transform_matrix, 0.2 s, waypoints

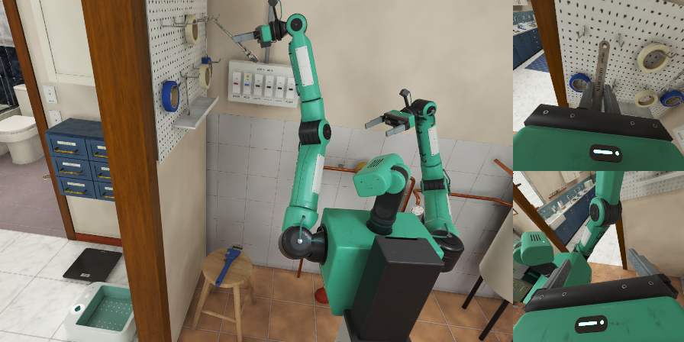R 387 -58 1433, -33 88 -34, 94 31 -13, 110. L 464 490 1701, 11 96 -27, 99 -11 1, 20. Camera -734 441 1837, 87 -4 -48, -1 -100 8
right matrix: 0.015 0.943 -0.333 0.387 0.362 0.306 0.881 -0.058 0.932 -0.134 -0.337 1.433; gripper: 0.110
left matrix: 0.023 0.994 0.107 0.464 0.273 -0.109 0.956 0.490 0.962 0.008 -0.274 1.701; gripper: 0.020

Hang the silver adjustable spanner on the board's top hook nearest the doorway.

right matrix: 0.015 0.943 -0.333 0.387 0.363 0.305 0.880 -0.058 0.932 -0.134 -0.338 1.433
left matrix: 0.026 0.994 0.106 0.441 0.281 -0.109 0.953 0.517 0.959 0.005 -0.282 1.716; gripper: 0.000
